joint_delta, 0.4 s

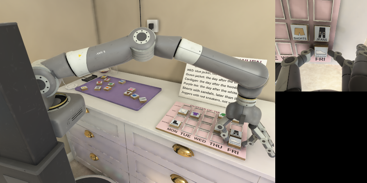R joints 59 72 -47 51 22 84 -14, 214 -729 40, -1 -2 -100, -28 -96 2, 43, tips 0 -34 176, 30 115 165, 0 32 178, -30 116 164. Torso joints 733. Base. Camera -382 -500 533, 85 26 -45, 27 -96 -4

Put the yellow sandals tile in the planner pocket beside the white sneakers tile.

R479481481531508506483508t500496500i500506496m500504500r500505496 B500500500
